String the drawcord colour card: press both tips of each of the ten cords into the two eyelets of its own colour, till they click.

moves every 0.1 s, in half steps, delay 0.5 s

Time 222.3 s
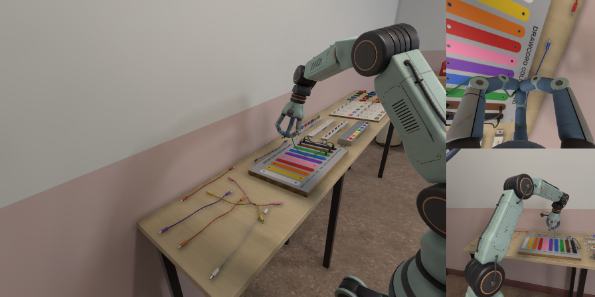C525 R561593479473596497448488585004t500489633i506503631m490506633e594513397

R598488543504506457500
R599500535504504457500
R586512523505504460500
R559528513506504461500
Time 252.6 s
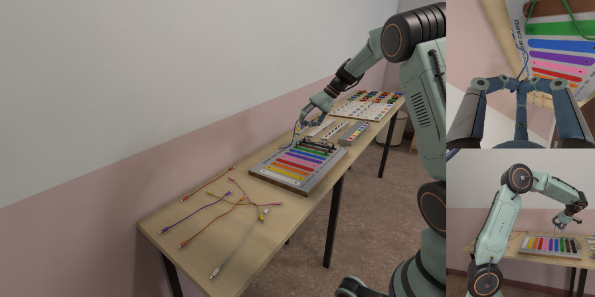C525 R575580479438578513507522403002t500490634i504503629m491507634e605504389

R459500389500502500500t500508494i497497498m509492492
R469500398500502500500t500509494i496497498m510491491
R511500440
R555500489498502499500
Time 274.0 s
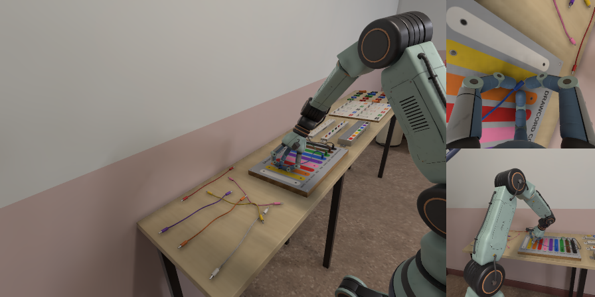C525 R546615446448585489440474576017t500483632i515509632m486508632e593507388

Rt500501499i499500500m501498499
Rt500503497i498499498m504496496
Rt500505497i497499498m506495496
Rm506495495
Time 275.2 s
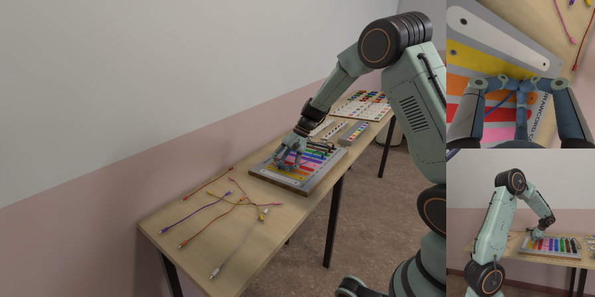C525 R546615446448585489440474576004t500489633i506503630m491508633e593507388

R500498500t500506496i499499500m506492493
R503486502t500508494i497498498m508491491
R508470506t500507495i498499499m507491493
R516450515500502493500t500506496i499500501m506492494
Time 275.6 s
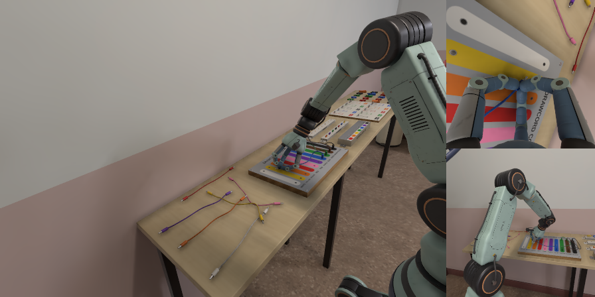C525 R546615446448585489440474576004t500489633i506504631m491507634e593507388

R522434532499504483500i500500501
R525430557499506473500t500506495
R528434581500506467500t500507495i499499501m507491493
R531440595501508462500t500508494i498499500m508491492
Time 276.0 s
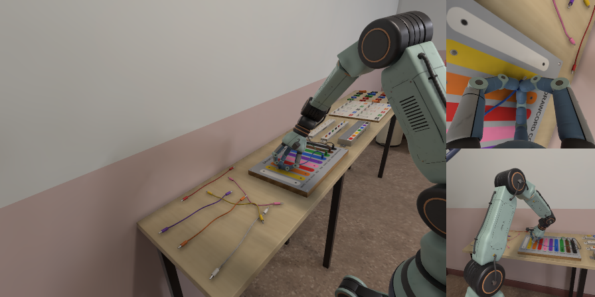C525 R546614447448585489440474576004t500489633i506503630m491507633e593506387

R533444596501510458500i497498499m509490491
R538450595504510454500i498498499
R545454595505510453500
R556462592506510451500
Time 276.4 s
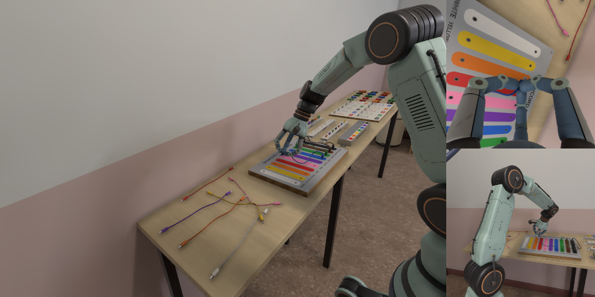C525 R551601454458590490440481578004t500488633i506503631m491507633e594504385

R566472585506510451500
R579484573509510451500
R589492568510510452500t500509493i499499500m508490491
R595498560511510454500
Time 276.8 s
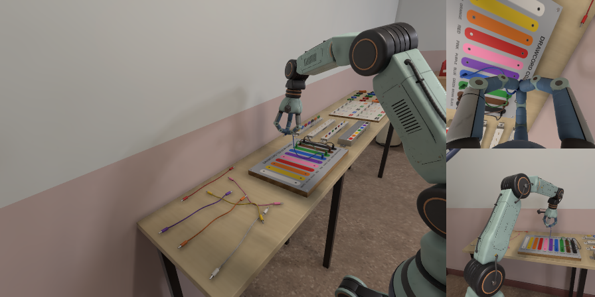C525 R560588474487599492442499581004t500488633i506503631m491507633e591513396

R590510550510508456500
R544532520510506459500
R490556486510504463500
R445562459506502473500
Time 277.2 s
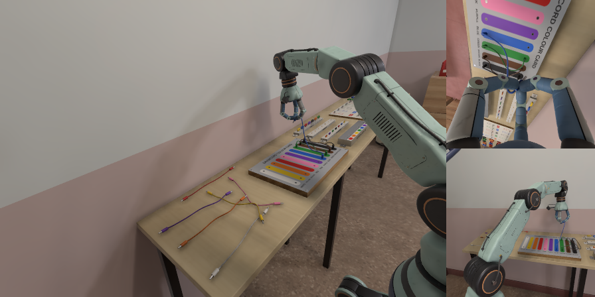C525 R578581494527596497453516587004t500488633i506503631m491507633e588534415

R424564448505502482500i500499501
R423562446t500508494i500500501m507490492
R432558450t500507494i501500501m506492493
R448552459m507491492
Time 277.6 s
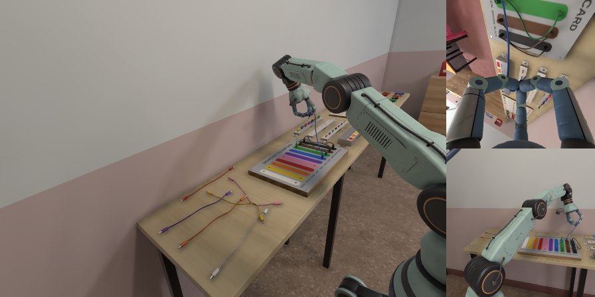C525 R593585501554584501465521591004t500488633i506503631m491507633e585539417

R462548467t500507495m506492493
R477536477
R486526486
R493514493
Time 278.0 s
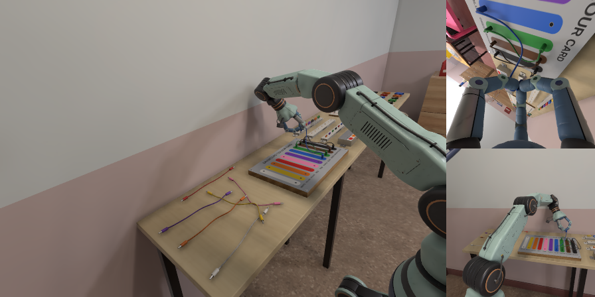C525 R578598491564577503469522592004t500488633i506503631m491507633e575537411

hold
R500500500500500500500
hold
hold
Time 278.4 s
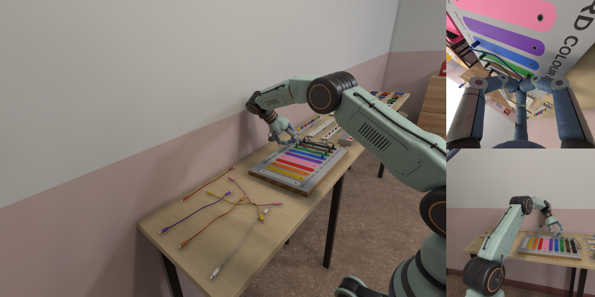C525 R571607485564577503469522592004t500488633i507503631m491507633e572537409

R499508502503500502500
R499516502506500502500
R499516502
R500512500502500501500
hold
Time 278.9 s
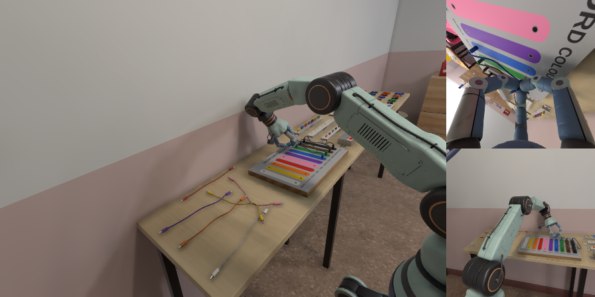C525 R570609484563577503469522592004t500488633i507503631m491507633e572537409

R500502500
hold
hold
R500498500t500508494i499500500m507491492
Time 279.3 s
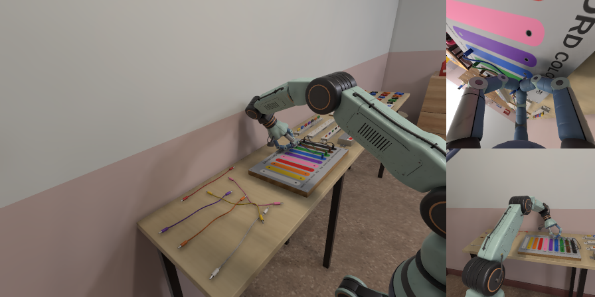C525 R569611484563578505469520593004t500488633i507503631m491507633e572537409

R500496500i498499500m508490491
R504496498503498502500i499500501m508490492
R507498493508498506500t500507495i500500501m506492494
R507502493
R502504497m506492493
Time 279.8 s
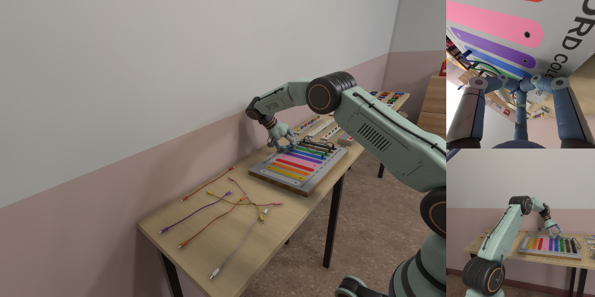C525 R570612484562578505469519593004t500488633i507503631m491507633e572537409

R499506502
R499504502
R500504500
hold
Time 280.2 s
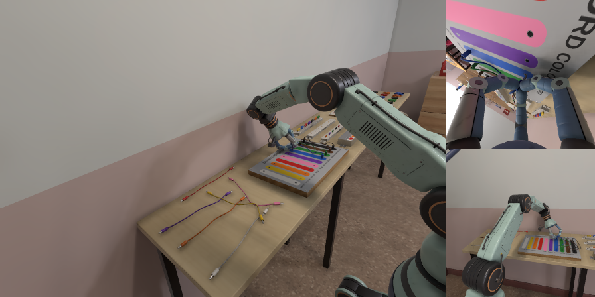C525 R570611483561579508467515593004t500488633i507504632m491507633e573533407

hold
hold
hold
hold
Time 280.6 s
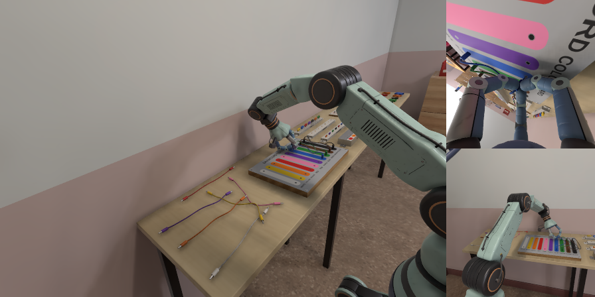C525 R570612483561579508467515593005t500488633i508504632m491506633e573533407

R497500501
R494500501
R492500502
R492500502
R493500500
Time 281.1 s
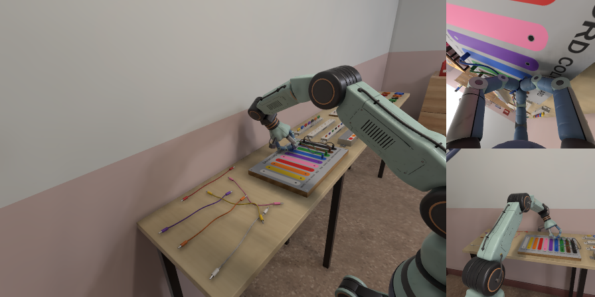C525 R570612483560579508467515593005t500488633i508504632m491506633e573533407

R496502499502500501500i496498497m506492494
R497502498501500506500i494497494m508492493
R498502499500498507500t500508494i495498496m508491493
R501504503502498508500i499499499m507492493
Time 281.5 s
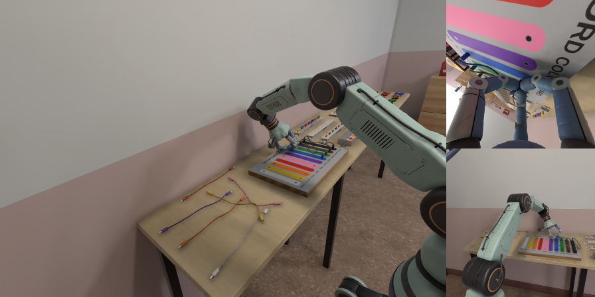C525 R569612483561579508467515593005t500488633i508504632m491506633e572534407

R502504504502498508500t500507495i501501501m506492494
R501504503502500508500i500500501m507491493
R501504503500500507500t500508494i499499500m508491492
R500504500500498507500i495498496m508492493
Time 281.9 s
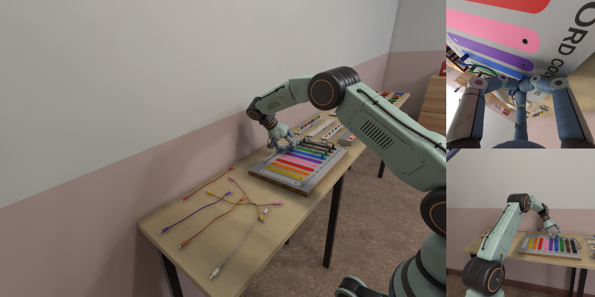C525 R568612483559580509467514593003t500488633i505502629m491506633e573533406

R499504497501498506500t500509494i497499498m508491493
R500504500501500506500
R499504502501500506500t500508495i499499500m507492494
Rt500509494i498499499m508492493
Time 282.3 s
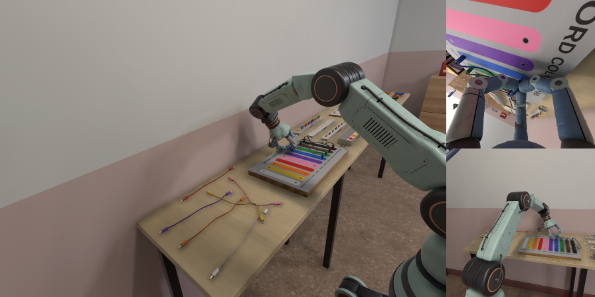C525 R568613483554584510465511593003t500488633i505503630m491506633e574531406

Rm509492492
hold
Ri498498498
hold
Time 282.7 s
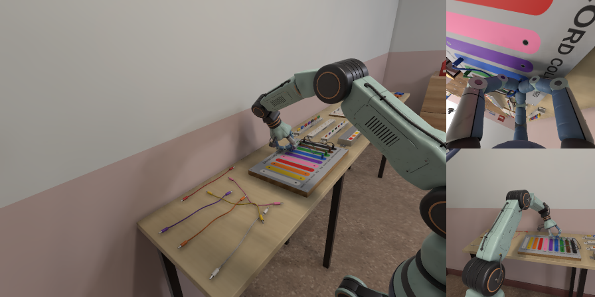C525 R568613483550586511464509593003t500488633i505502629m491506633e575529405

hold
hold
Rt500508495i498499499m507493494
Rt500503498i499499500m503497498
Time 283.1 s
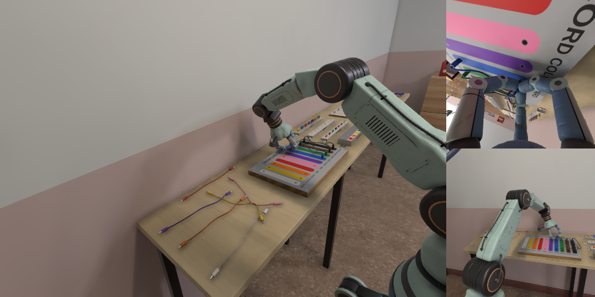C525 R568613483550586511464508593003t500488633i505502630m491506633e576528405

Rt500499500i501500500m499500500
Rt500497500i503502500m497501500
Rt500495500i505503500m496502500
R502500501t500493500i509505502m494503500
Rt500496499i508505502
Ri506504502
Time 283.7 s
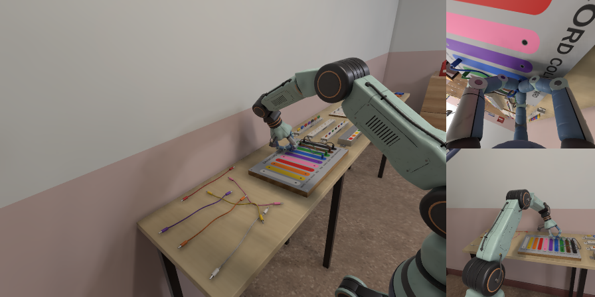C525 R568613483550586511464508593003t500488633i505502630m491506633e576528405

R500502500499500502500t500501500i505504503
R503500499501514513500i505504503
R504498501502532526500i506504503m500499499
R506496502502540533500i505503502
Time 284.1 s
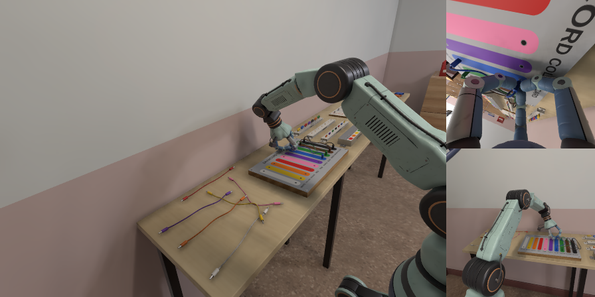C525 R568613484549586512464508593015t500482633i511505630m486509633e576528405

R507494500503542535500i501500500
R507494500503542535500i499499500
R507494500503542535500i498499499
R509494501503542535500
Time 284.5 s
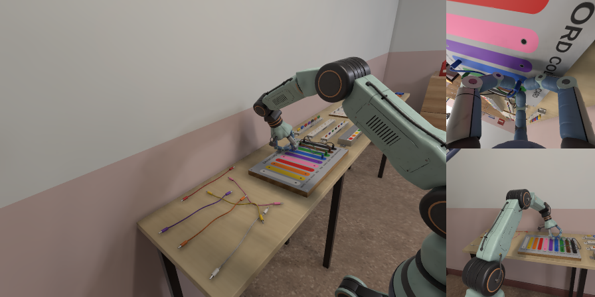C525 R568613483546588510467507594020t500482633i514508632m484510633e577528405

R508496498503542535500
R506496499503528524500
hold
hold
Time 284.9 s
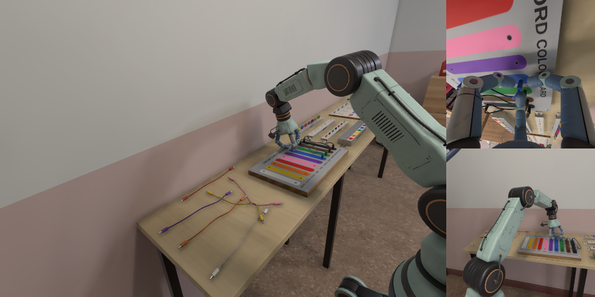C525 R569613483524597501497500600022t500482633i518510633m484509632e583524405

R500500500500500500500
R500500500t500503500i497498500m503499500
Rt500505500i496497500m504498500
R496502499i496497500m504498500
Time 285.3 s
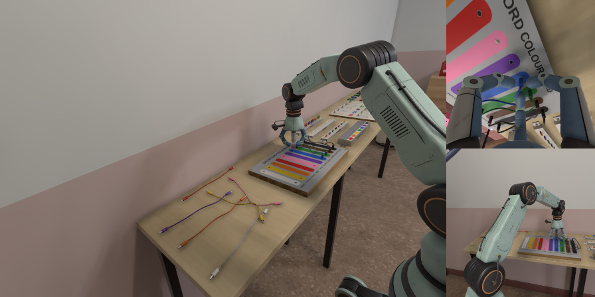C525 R570612483501600500525500597021t500482633i516510633m484509632e590520404

Rt500504500i496497500m504498500
R497500501t500504500i496498500m504498500
Rt500505500i496498500m504498500
R501500503t500505500i495498500m504497500
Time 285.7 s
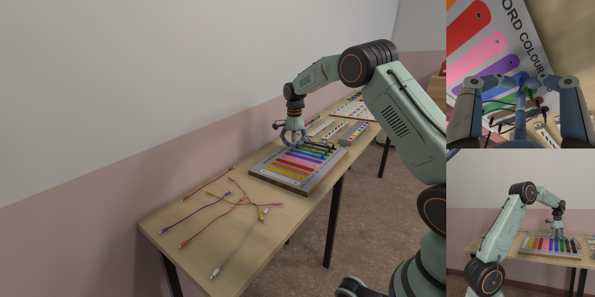C525 R570612483500600500526500597018t500483633i515509633m485509632e590519403

R501502503t500502498i497498498m502499498
R502506501t500510493i487492490m513493490
R500510500t500516486i479487479m521488480
R500510500t500519485i476486475m524486476
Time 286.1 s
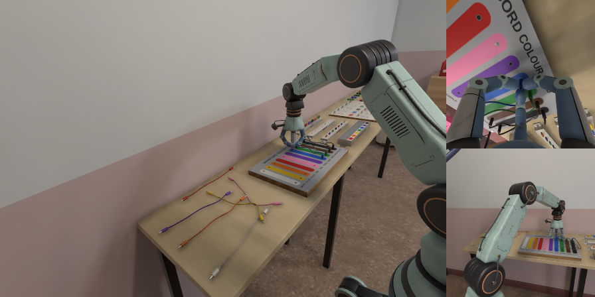C525 R569612483500600500525500597007t500489633i510506633m490506633e590520404

R500512500
R500514500
R500514500
R500514500
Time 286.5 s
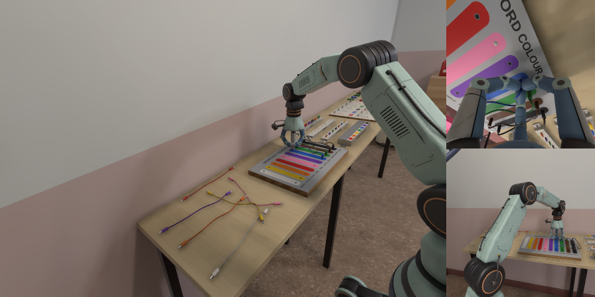C525 R569612483500600500525500597003t500491632i509505633m491505632e589520404

R500514500
R500518500
hold
hold
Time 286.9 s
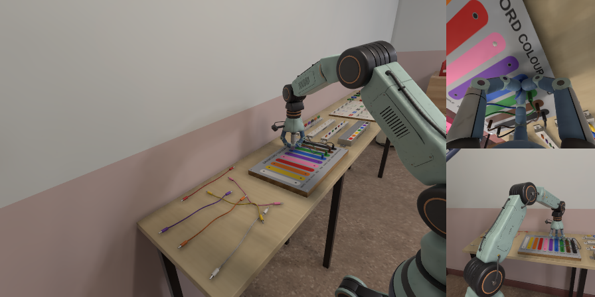C525 R569613483500600500525500597003t500492632i509506632m491506632e589520404

R499510502t500517486i477486477m523486478
R499504502t500508492i486492487m513492488
R499500502t500495499i501500497m499500497
R500498500t500488501i509505500m491505500
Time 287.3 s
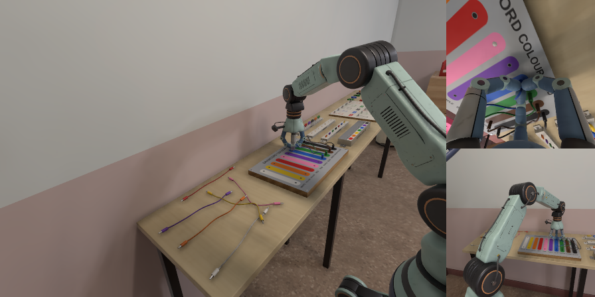C525 R569614483500600501525499597003t500492632i509506632m491506632e589520404

R500492500t500488502i510506501m490506501
R500486500i509505502
R500476500t500498500i503502501m497502501
R495464497
R482452483499496502500
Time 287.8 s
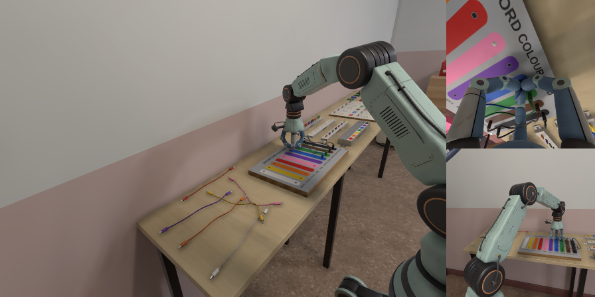C525 R569614483500600500525500597004t500490631i509505631m491505631e589520404

R463448469496490502500
R439462448495482504500
R418484432494478508500
R406494421493474510500
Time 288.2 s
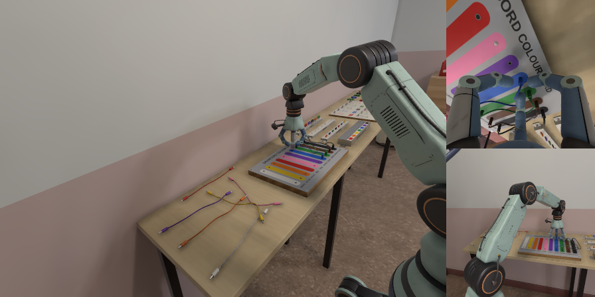C525 R569609483500600500525500597026t500479633i518510632m482510632e590519403

R407498419493470510500
R407500419492468512500
R406500421494466513500
R406500421495464516500
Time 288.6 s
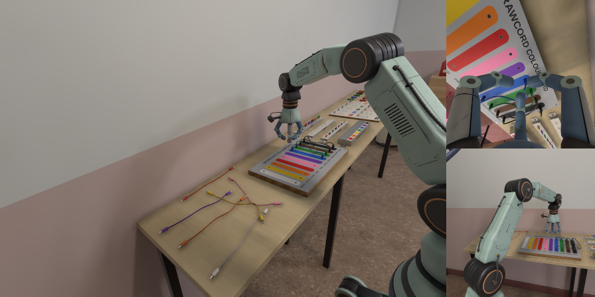C525 R561601477499600499518502598026t500479633i518510633m482510632e588515398

R409500420495464516500
R407502419495464516500
R408502422496464517500
R408502422497462519500
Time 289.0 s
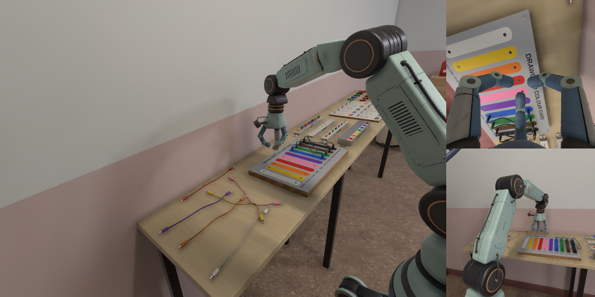C525 R541600459492599493496507600026t500479633i518510633m482510632e584511390

R408500422497462519500
R408500422497462519500
R408502422498464521500
R406502421500466522500
